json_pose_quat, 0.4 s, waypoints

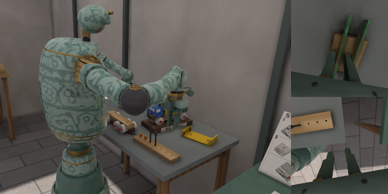R 400 -330 221, 0 0 -100, 50 -86 0, 26. L 354 480 41, 0 0 -100, -91 -42 0, 20. Base. Camera 29 -1244 658, 25 92 -31, 97 -25 4
{"right": {"position": [0.400, -0.330, 0.221], "rotation": [0.001, -0.965, -0.261, -0.001], "gripper": 0.026}, "left": {"position": [0.354, 0.480, 0.041], "rotation": [0.000, -0.844, 0.537, -0.003], "gripper": 0.020}, "base": [0.000, 0.000, 0.000]}

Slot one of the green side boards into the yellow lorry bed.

{"right": {"position": [0.400, -0.331, 0.221]}, "left": {"gripper": 0.000}}
